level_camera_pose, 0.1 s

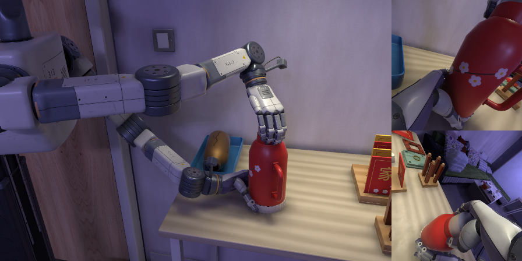R 188 421 845, 0 100 0, 36 0 -93, 55, tips 14 12 124, 22 81 125, 4 84 125, -13 76 122, -28 78 110. L 177 616 839, 81 40 -42, -50 11 -86, 96, tips -2 9 121, 21 -120 115, 7 -110 124, -14 -107 120, -28 -117 93. Base. Camera 1430, -2 43 90, 100 5 0
R547605461500600500536500407055t500500500i500500500m500500500r500500500l500500500 L544654460581540458450511414096t500500500i500500500m500500500r500500500l500500500 B500500500

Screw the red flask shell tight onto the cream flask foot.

R547607461500600500535500406040t511536490i498480496m500488498r501495499 L545655460582540460453510413094t502470504m498518501r501515502l500499499
